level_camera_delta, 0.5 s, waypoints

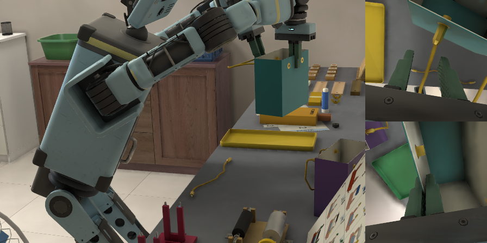R 319 344 1653, 1 100 0, -80 1 60, 3. L 232 344 1773, 29 95 -15, -42 -1 -91, 36. Base. Camera 714, -2 29 96, 100 5 0

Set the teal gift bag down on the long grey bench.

R473561513500425500498 L436596520500424511500
